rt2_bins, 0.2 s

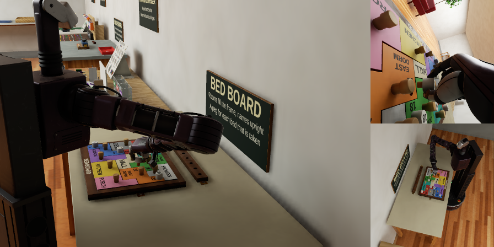R 332 -44 65, 37 41 -83, -34 89 29, 7, tips 11 30 105, 18 62 106, 5 36 63, -8 34 56, -18 33 50. Base. Camera -529 -1068 641, 69 65 -32, 68 -73 0

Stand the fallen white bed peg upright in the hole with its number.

0 130 127 127 135 107 130 255 128 128 128 128 128 128 128 128 128 128 128 128 128 128 128 128 128 128
